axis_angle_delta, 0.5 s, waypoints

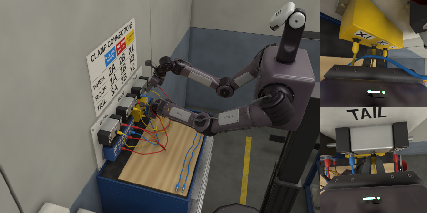R 703 -196 204, 50 -1 -86, -1 -100 0, 13. L 698 -151 81, 57 -53 -63, -1 -77 64, 12. Base. Camera 233 1131 1085, 23 -78 -58, -96 -29 0

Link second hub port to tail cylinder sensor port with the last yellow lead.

right position: 1.3 0.0 0.3; rotation: 0.18 -0.97 -0.14 1.3; gripper: 0.0
left position: 1.4 0.2 0.2; rotation: -0.18 -0.69 0.70 1.2; gripper: 0.0
base: 0.0 0.0 0.0
